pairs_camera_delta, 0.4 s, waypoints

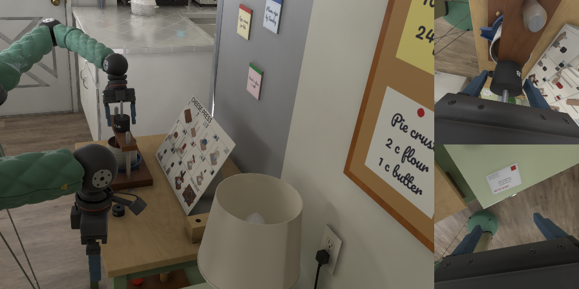R -245 224 930, -9 87 48, 17 49 -85, 110. L -350 -82 1664, 9 99 5, 93 -11 36, 78. Base. Camera 968, 9 -87 -48

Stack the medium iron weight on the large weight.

R: position x=+0 y=+0 z=+0 rotation rx=+0.1 ry=+0.0 rz=+0.0 | L: position x=+16 y=-78 z=-38 rotation rx=+0.0 ry=-0.5 rz=-0.3 | base forward=+0 left=+0 turn_left=+0.0
